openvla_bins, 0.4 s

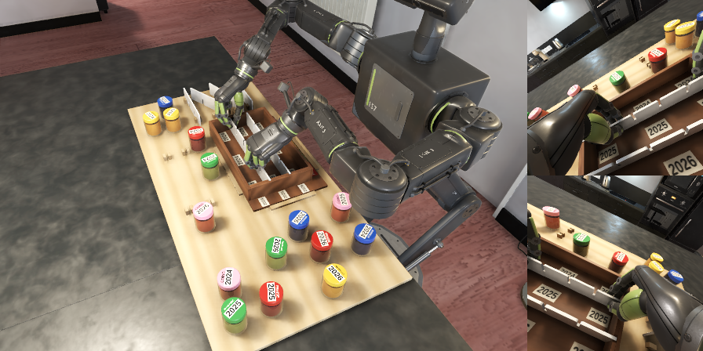R -97 -160 1159, 5 88 46, -90 24 -35, 2, tips 14 37 124, 24 54 126, 6 54 125, -10 42 56, -22 42 51. L -17 -37 1032, -14 61 78, 91 -23 35, 2, tips 15 -37 125, 24 -54 126, 6 -54 126, -10 -43 56, -22 -42 51. Base. Camera 759, 0 -71 -70

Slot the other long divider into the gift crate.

128 116 116 128 128 128 42 129 126 128 128 134 128 128 135 129 128 126 133 128 126 131 128 115 116 128 128 128 38 128 131 128 128 123 128 128 124 128 128 130 133 128 129 131 128 128 128
